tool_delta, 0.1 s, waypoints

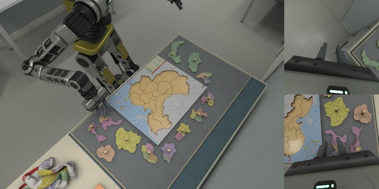R -168 838 389, 45 84 -31, -57 1 -82, 30. L 235 794 1107, 57 82 -3, -6 0 -100, 30. Base. Camera 917, -1 86 50, 100 1 0

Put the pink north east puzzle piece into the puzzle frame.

R472514492501499499500 L500500500 B500500500
